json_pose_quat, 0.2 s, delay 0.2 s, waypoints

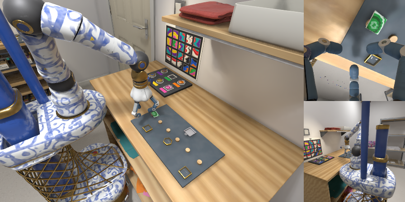R 322 -244 53, 1 1 -100, 1 -100 -1, 46, tips 0 -31 133, 27 15 133, -27 15 133. Base. Camera 66 -732 556, 42 66 -63, 84 -55 -2
{"arm": {"position": [0.322, -0.244, 0.053], "rotation": [0.005, -1.000, -0.006, -0.004], "gripper": 0.046, "thumb": [0.000, -0.031, 0.133], "index": [0.027, 0.015, 0.133], "middle": [-0.027, 0.015, 0.133]}, "base": [0.000, 0.000, 0.000]}

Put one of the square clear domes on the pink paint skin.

{"arm": {"position": [0.304, -0.308, 0.043], "rotation": [-0.002, -1.000, -0.002, -0.001], "index": [0.026, 0.015, 0.133], "middle": [-0.027, 0.015, 0.132]}}
